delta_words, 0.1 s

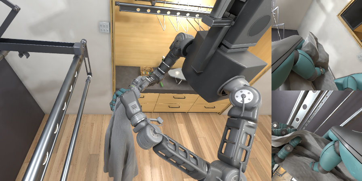R -20 528 366, -3 4 -100, -100 -8 3, 24, tips 14 24 123, 20 72 129, 3 53 127, -12 69 122. L -12 447 394, -47 43 77, 29 90 -33, 0, tips 20 -29 124, 20 -46 124, 5 -42 123, -11 -44 119. Base. Camera 2015, 8 73 68, 99 -11 0

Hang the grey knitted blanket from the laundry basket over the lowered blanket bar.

R left 1 up 1 tipaway 0 close 24t507548478i500483491m503480490r500486500 L right 1 up 4 near 1 tipnear 1t501456478i498522487m501508494r500500500
